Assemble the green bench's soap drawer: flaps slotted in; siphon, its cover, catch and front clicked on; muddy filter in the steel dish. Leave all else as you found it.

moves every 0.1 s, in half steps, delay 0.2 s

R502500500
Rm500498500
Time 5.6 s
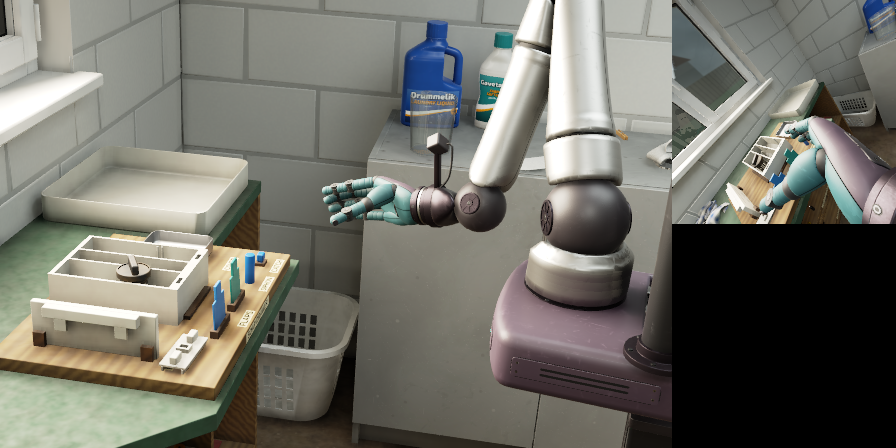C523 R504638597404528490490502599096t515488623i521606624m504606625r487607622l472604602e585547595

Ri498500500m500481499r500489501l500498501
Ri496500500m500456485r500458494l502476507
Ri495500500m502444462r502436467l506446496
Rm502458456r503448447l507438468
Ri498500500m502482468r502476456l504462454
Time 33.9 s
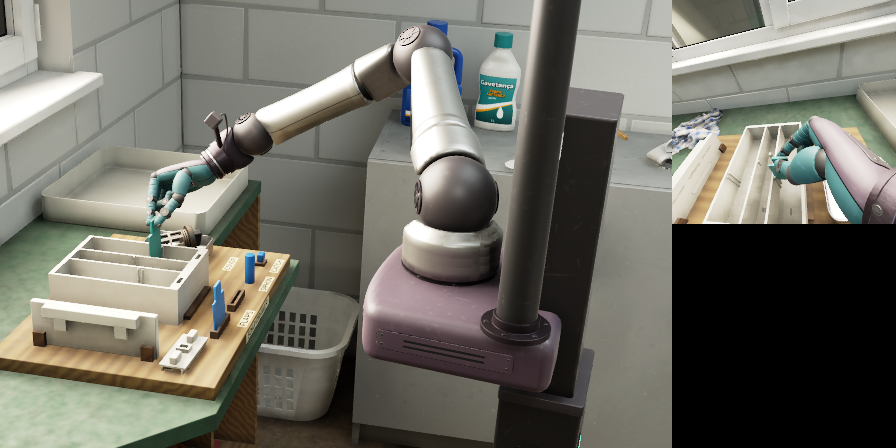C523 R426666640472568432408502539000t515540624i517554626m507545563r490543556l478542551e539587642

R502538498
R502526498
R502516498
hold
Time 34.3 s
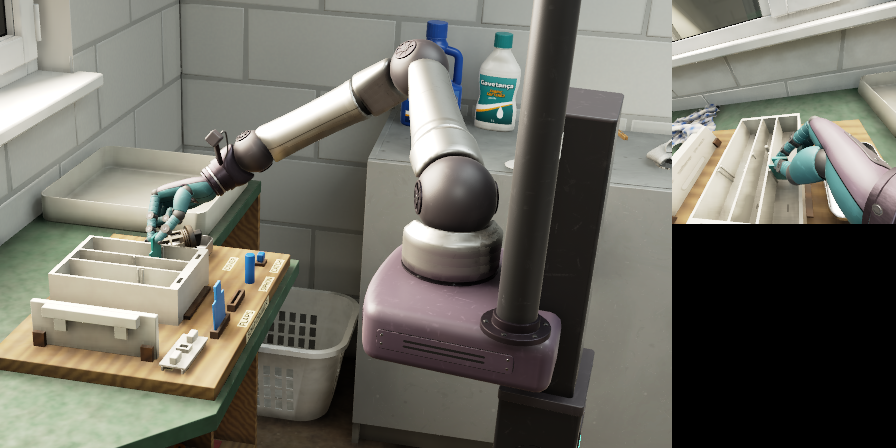C523 R426674640472568432408502539000t515540624i517554626m507545563r490543556l478542551e539594644

hold
hold
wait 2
R502496498t505521491i504477489
R502494498t502507498i501492497
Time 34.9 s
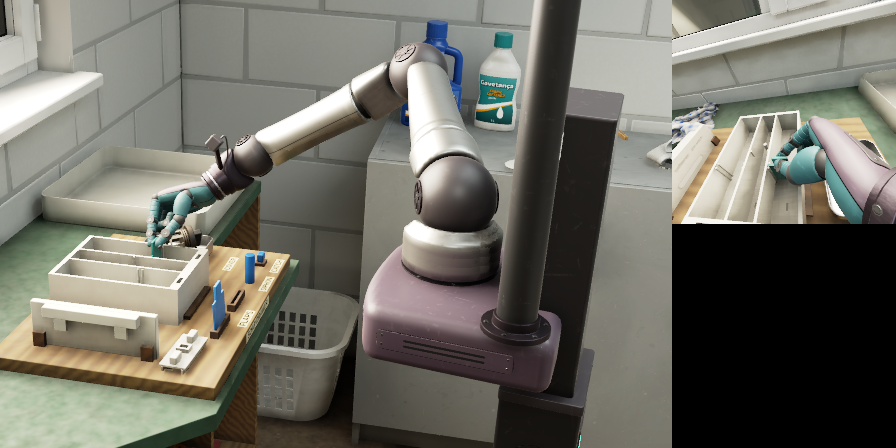C523 R426675640472568432408502539000t515540624i517554626m507545563r490543556l478542551e538595645

R502484498t500499500i500501500
R504472492t500497500i500503500
R523462471500498500500t501495500i500505500
R544458445500496502500t501486500i499514499m500498503r500498504l500498504
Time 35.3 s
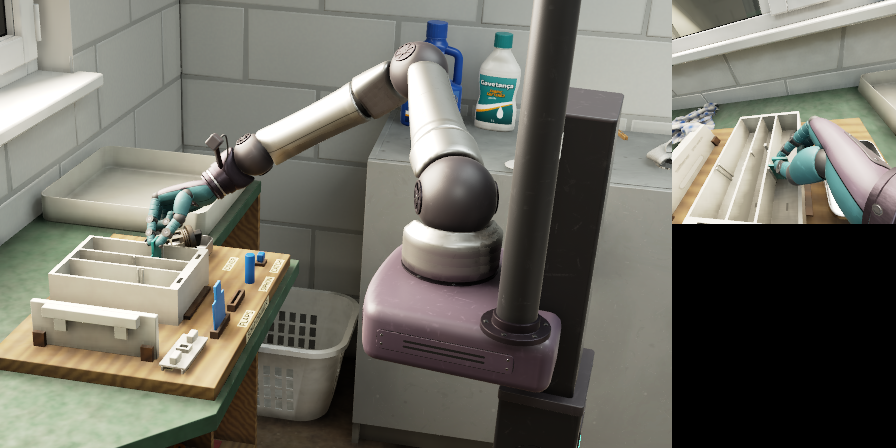C523 R426675640472568432408502539000t515538624i517555626m507545563r490543556l478542551e539595645

R570462418500492502500t500488500i498514498m500498505r500499503l500499503
R583468399500490502500t500493500i499508497m500499507r500498507l501498506
R593476389500490502500i499501499m500500506r500499504l500500503
R593482387500490502500i500498501m500501506r500500504l500500503
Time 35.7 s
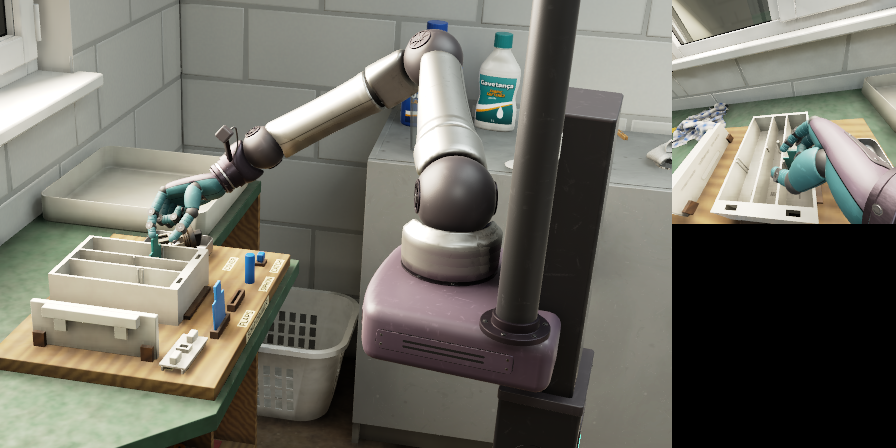C523 R435668630474568431407501537015t515526624i515570624m507543568r490542560l478540554e547587643

R593488387500490502500i500496501r500500502l500500502
R589494391500490502500r500500502
R579502402500490502500t499500500
R568512418r500500502l501500501
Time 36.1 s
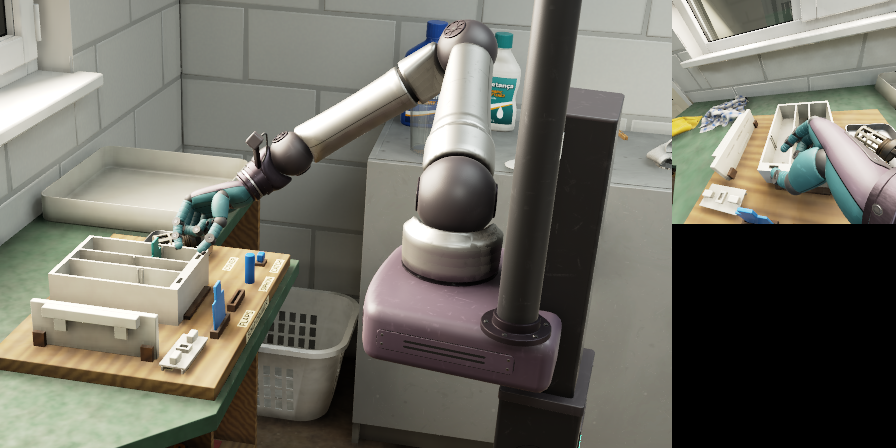C523 R447666615476568430406500533015t516526624i515569625m507544573r490541564l478540558e557584641

R548520441500494500500r500499501
R531524463r500499501
R517520479l500499501
R508512490500498500500
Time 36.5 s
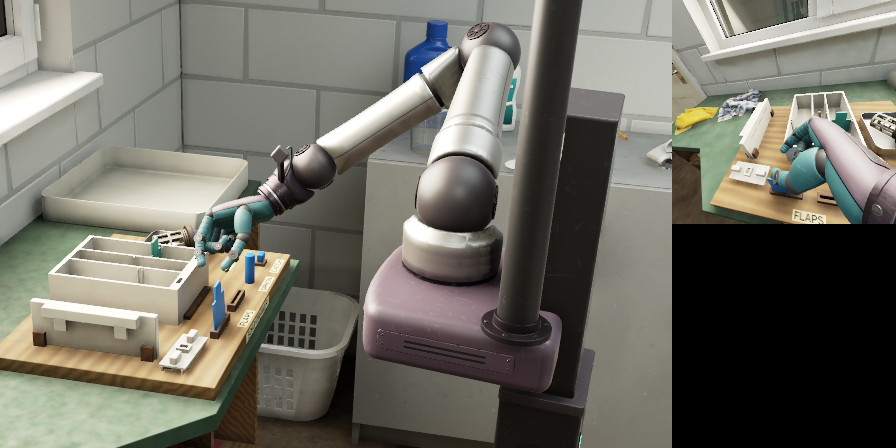C523 R457668603478568430404499529014t515526624i515568625m507544574r490541565l479540559e566584639

hold
hold
hold
hold
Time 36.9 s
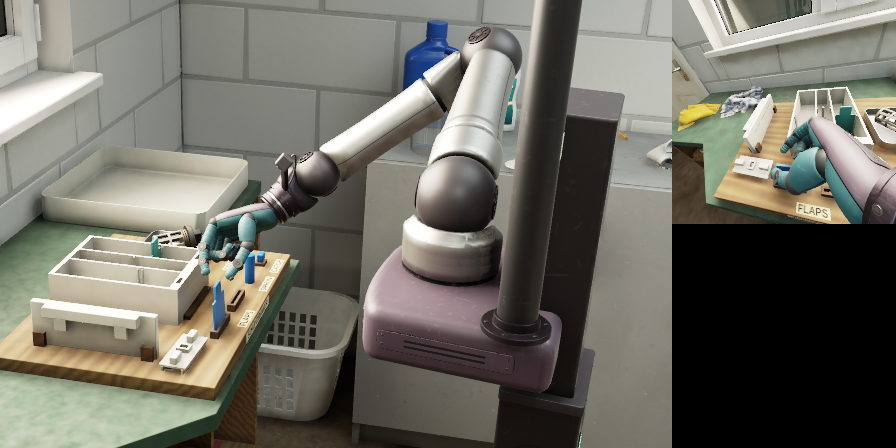C523 R458670601479568429404500528014t515526624i515568625m507544574r490540566l479539560e567586640

R500508500t500505500i500496500
R500520500
R500528500498502500500t500505500i500496500
R502532500t500505500i500496500
R502528498t500505500i500496500
R502522498t500505500i500495500
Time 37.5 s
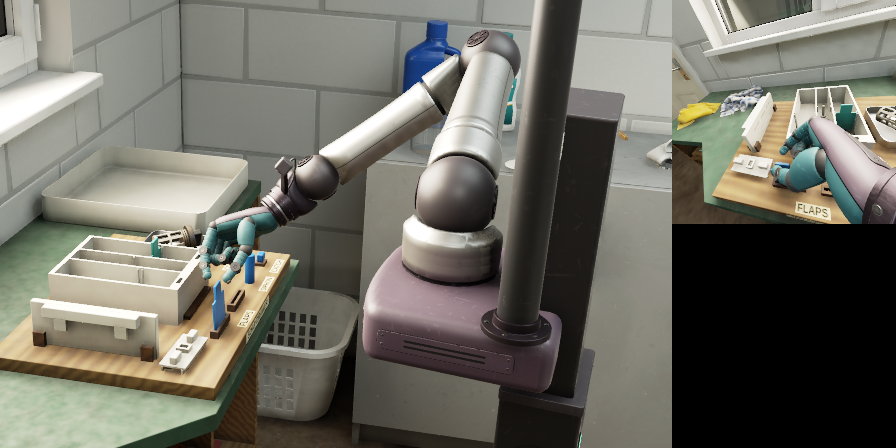C523 R458672602479568429404500528008t515531624i515564625m507544574r490540566l479539560e567588640

R500514498t500505500i500495500
Rt500505500i501495500
Rt500505500i501495500
Rt500505500i501495500
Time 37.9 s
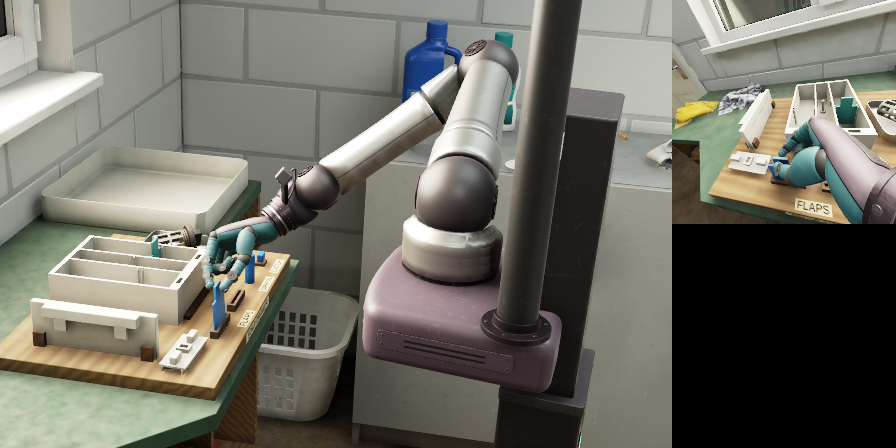C523 R458676602478567429404500529000t515537625i516559626m507544574r490540566l479539560e567592642

Rt501505498i501494498
Rt502516493i503484493m500500498r500500498l500501498
Rt503525487i505475487m500500497r500500497l501500497
Rt503527486i505474486m500500497l501501497
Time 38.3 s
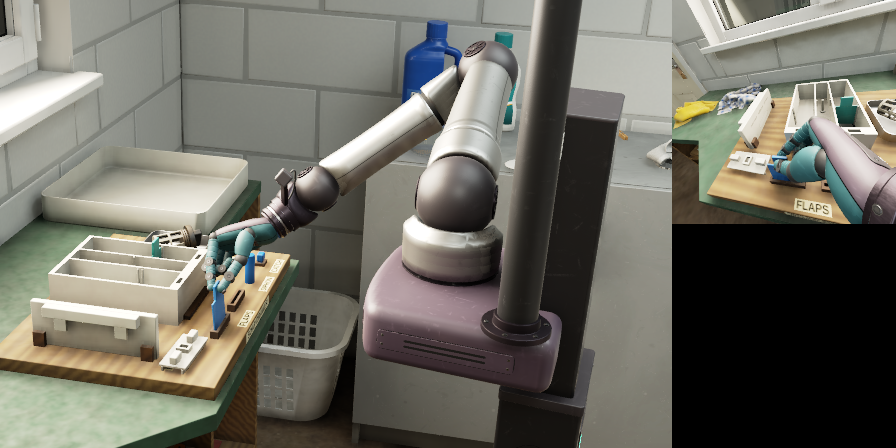C523 R458677602478567429404500529000t515539625i516556626m507544574r490540566l479539560e567593642

Rt503527487m500500497r500500497l501501498
Rm500500497r500500497l501500498
R502496498i505475487m500500497l500500498
R502482498m500500497r500500497l500500498
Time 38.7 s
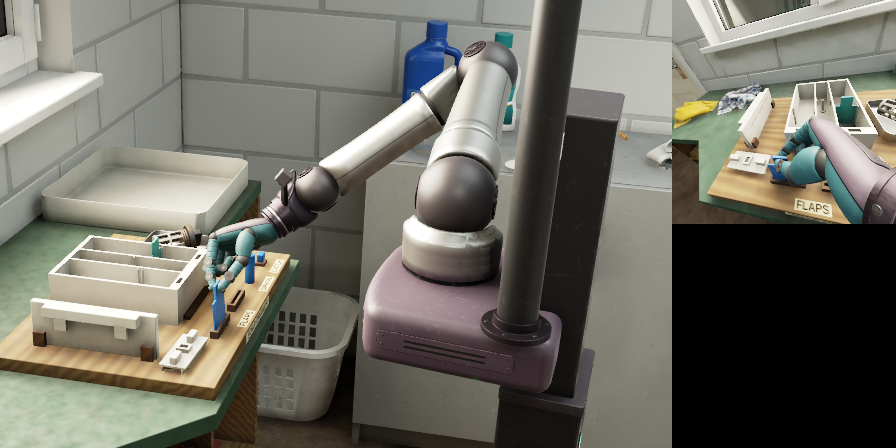C523 R458677602478567429404500529000t515541624i516554625m507544570r490540562l479540556e567593642

R500464500502500500500
R494434502m500500497r500501497l500501498
R482408505504500502500
R458398511504498504500
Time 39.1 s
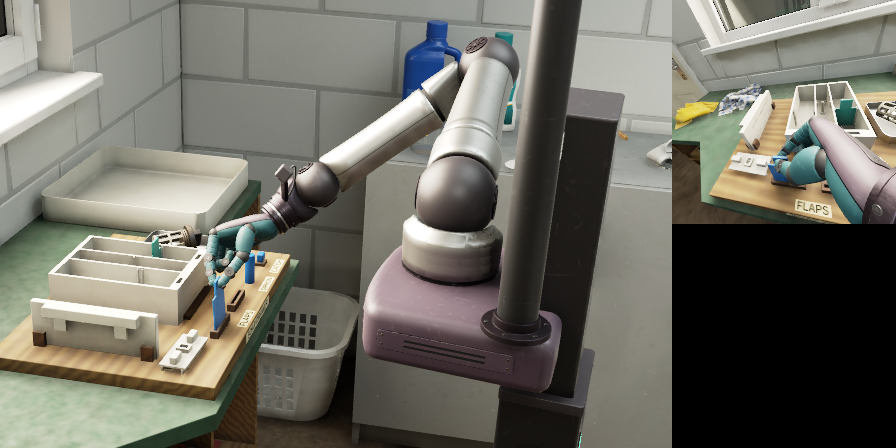C523 R458672602478567429404500529000t515541624i517554625m507544566r491540559l479540553e567589640

R433402520506498506500m500501498r499501498l500501498
R405426529
R385450536506500506500
R377474538m500500499r500502499
